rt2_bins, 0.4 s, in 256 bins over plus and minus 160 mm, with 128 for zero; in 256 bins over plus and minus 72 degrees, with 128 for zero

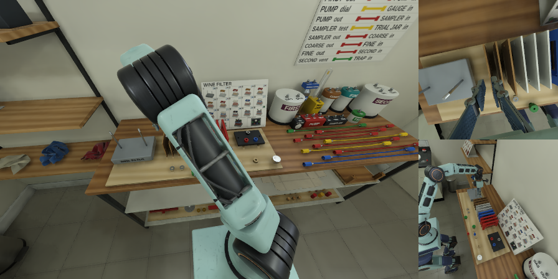R 551 296 181, 4 0 -100, 4 -100 0, 16. Base. Camera 0 125 639, 68 -9 -73, -14 -99 0

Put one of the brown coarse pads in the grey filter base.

0 134 125 123 128 132 123 225 128 128 128
